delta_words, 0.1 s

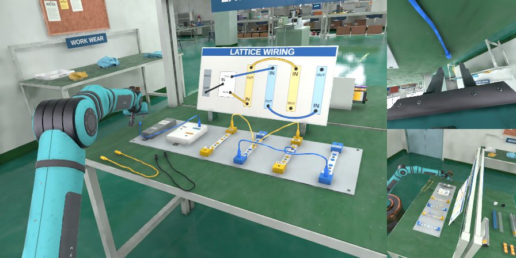R -321 460 1324, -10 63 77, -99 0 -13, 38. Camera 503, -3 39 92, 100 9 0

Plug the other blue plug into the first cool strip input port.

R right 1 down 12 near 1 tipright 1 close 16
